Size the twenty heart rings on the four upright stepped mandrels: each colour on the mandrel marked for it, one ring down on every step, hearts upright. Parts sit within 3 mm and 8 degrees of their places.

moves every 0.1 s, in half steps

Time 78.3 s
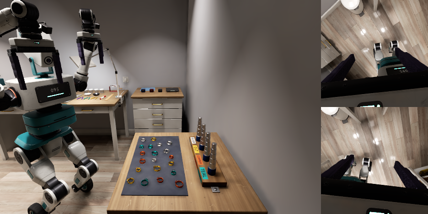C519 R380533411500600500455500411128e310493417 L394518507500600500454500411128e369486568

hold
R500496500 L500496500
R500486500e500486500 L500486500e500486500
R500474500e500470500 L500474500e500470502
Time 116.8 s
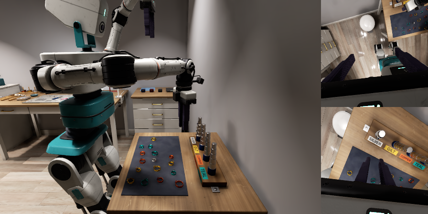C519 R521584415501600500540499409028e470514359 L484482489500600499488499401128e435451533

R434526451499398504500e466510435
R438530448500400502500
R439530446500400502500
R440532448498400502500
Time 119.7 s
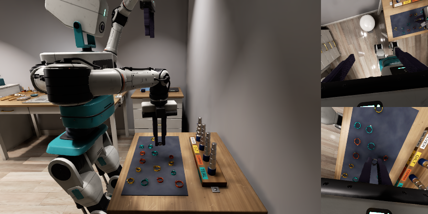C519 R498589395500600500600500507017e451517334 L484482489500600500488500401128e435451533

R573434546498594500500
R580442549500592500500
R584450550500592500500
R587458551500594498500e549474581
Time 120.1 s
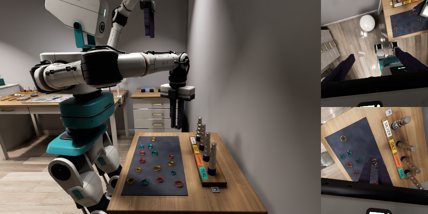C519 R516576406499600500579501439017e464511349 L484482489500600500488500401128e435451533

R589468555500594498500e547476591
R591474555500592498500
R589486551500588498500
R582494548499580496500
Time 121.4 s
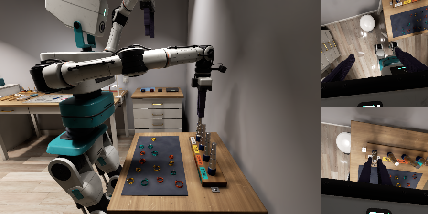C519 R542571422500600500498500400017e476510386 L484482489500600500488500401128e435450533

R500520498
R500524498
R500522500
R500518500500500500511
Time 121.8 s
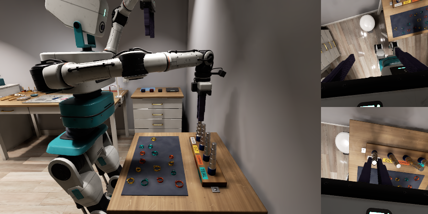C519 R542576422500600500499500400017e477512385 L484482489500600500488500401128e435450533

hold
hold
hold
hold
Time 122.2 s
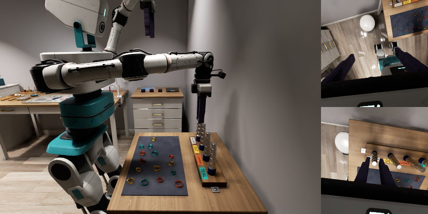C519 R542578422500600500499500400028e477513385 L484482489500600500488500401128e435450533

hold
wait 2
R490500500500500500508
R473498499e496486468
R450498493
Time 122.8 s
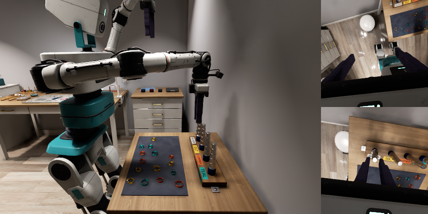C519 R538577422500600500499500400033e476512381 L484482489500600499488499401128e435450533

R430502482500502500500
R420514462500512502500
R420524441500522502500
R426534426500526502500e456504402
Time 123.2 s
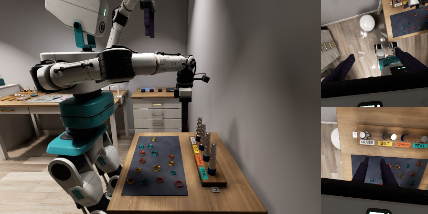C519 R521581412501600500488500401036e470510361 L484482489500600499488499401128e435450533

R429538421500526502500e451508409
R435540420500526502500e446512416
R438542418500526502500e441514421
R438544418501526504500
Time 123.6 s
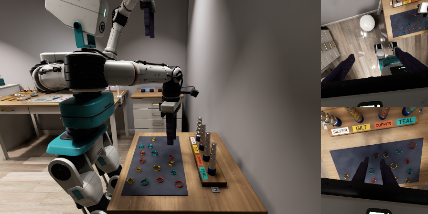C519 R508589396501600500470500405036e458513341 L484482489500600499488499401128e435451533

R441544419500526502500
R446542428500524502500
R455536441500520502500
R466528459498514502500
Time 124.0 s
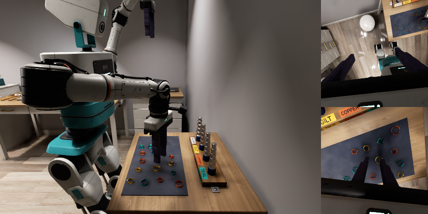C519 R495599379500600500452500412036e444517328 L484482489500600499488499401128e435450533

R479518475498508500500
R490508490500504500500
hold
hold
hold
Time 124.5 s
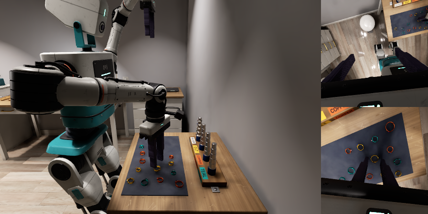C519 R493601377500600500450500413036e440518326 L484482489500600500488500401128e435450533

R502516500
R500532498
R500532498e507504505
R500522500500500500464
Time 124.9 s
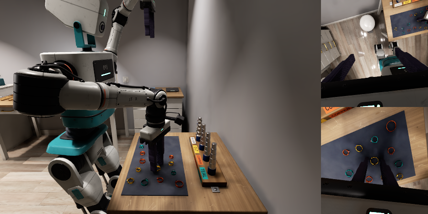C519 R493606377500600500450500413036e441520327 L484482489500600500488500401128e435450533

R500512500
hold
hold
hold
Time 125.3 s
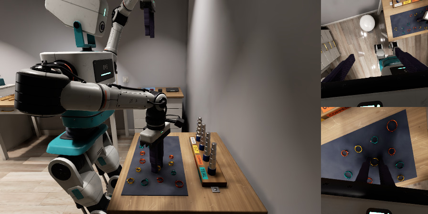C519 R493607377500600500450500413026e441520327 L484482489500600500488500401128e435450534

hold
R500498500
R500488500
R502474502
R509450504500494500500
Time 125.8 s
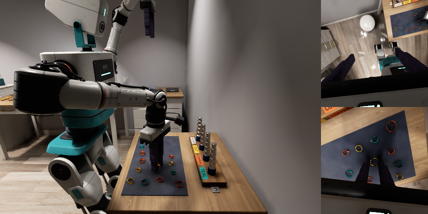C519 R493605377500600500450500413025e441519327 L484482489500600500488500401128e435450534

R518430511500486500500
R536420520498482500500
R554418529498478500500
R568426538500476500500
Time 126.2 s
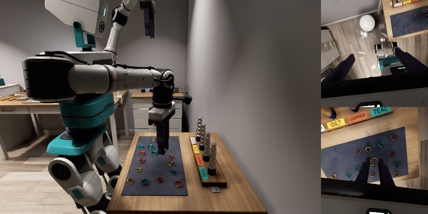C519 R500590380500600500460500408025e446513331 L484482489500600500488500401128e435450533

R577436543500478500500e559468558
R583446544500478500500e561472566
R588452547500476498500e560478574
R590464549500476498500
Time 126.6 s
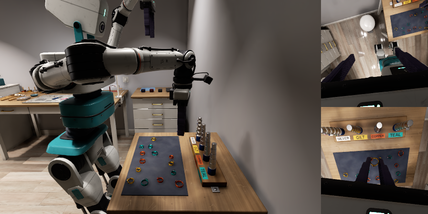C519 R519575391499600500479500402025e460507346 L484482489500600500488500401128e435450533

R592474548500478498500
R585488545500480498500
R574496539499484496500
R554500527499488496500
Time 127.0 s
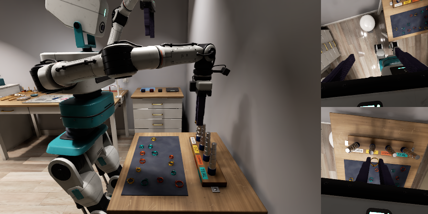C519 R538571401499600500495500400025e472508367 L484482489500600500488500401128e435451533

R533504514500492498500
R517504503
R506502499500500498500
hold
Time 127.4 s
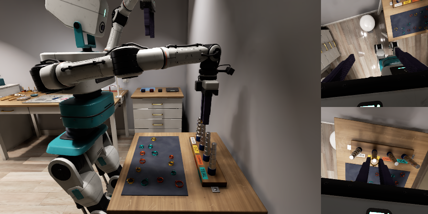C519 R542571403499600500498500400025e474509373 L484482489500600500488500401128e435451533

hold
R500516500
R500536500
R498556500
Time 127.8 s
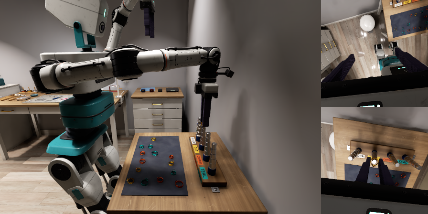C519 R542575403500600500498500400025e474511372 L484482489500600500488500401128e435451533

R500566500e501522494
R500566500e501524496
R500558500
R500548500
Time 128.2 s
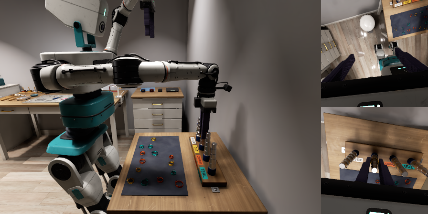C519 R542588403499600500498500400025e475517371 L484482489500600500488500401128e435450533

R500536500
R500526500
R500516500500500500511
R500508500
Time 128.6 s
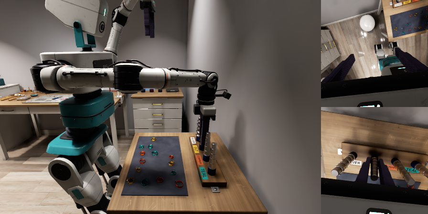C519 R542595403500600500498500400025e475520371 L484482489500600500488500401128e435450533

hold
R500500500
hold
hold
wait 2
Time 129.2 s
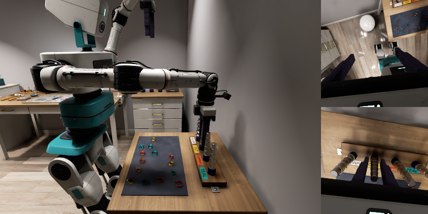C519 R542596403500600500498500400036e475521371 L484482489500600500488500401128e435450533

R488498500
R470498501500500500497
R444496506
R421496514500498500500e475478440
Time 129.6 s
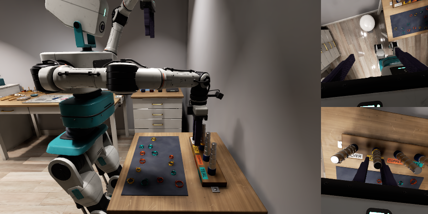C519 R533595404501600500498500400033e472519364 L484482489500600499488499401128e435450533

R408498531500490500500
R403502548500482502500
R407504558501478504500
R407508561501478504500
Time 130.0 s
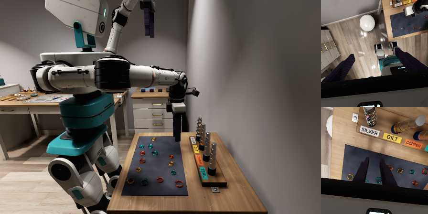C519 R512595415501600500512500401033e468516355 L484482489500600500488499401128e435451533

R410512565500478502500e503498506
R412514567500478502500e509496519
R418516562500480502500e513500526
R428518552500482502500
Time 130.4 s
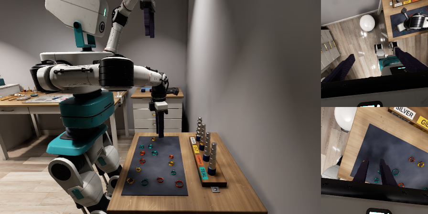C519 R494599429501600499527499404033e470516359 L484482489500600500488500401128e435450533

R448514538500486502500
R467510522500492502500
R486504511
hold
